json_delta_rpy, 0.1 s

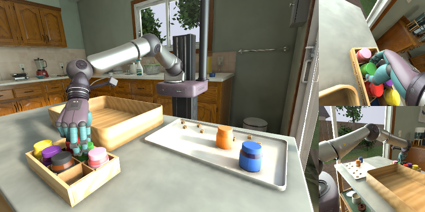R 800 126 70, 1 0 -100, 72 70 1, 37, tips 15 22 124, 24 74 126, 6 75 125, -10 43 56, -22 42 51. Base. Camera 1013 546 298, -78 -56 -27, -57 82 -5

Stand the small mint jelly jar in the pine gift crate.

{"arm": {"position": {"x": -0.6, "y": 0.1, "z": 1.6}, "grip": 0.25, "thumb": {"thumb_x": 0.0, "thumb_y": -11.0, "thumb_z": 2.0}, "index": {"index_x": 1.0, "index_y": 5.0, "index_z": 1.0}, "middle": {"middle_x": 0.0, "middle_y": 4.0, "middle_z": 1.0}}}
